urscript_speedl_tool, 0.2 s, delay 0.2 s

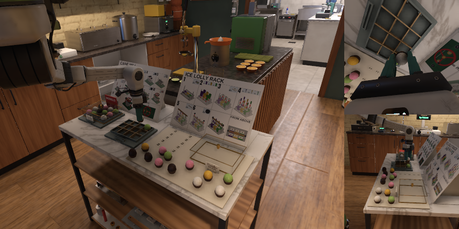R -190 545 1002, 0 100 0, -18 0 98, 32. Base. Camera 1450, -2 47 88, 100 4 0

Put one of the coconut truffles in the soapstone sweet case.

speedl(in_tool([0.000, 0.000, 0.000, 0.00, 0.00, 0.00]), a=5)
rq_move(173)
set_base([0.000, 0.000, 0.00])
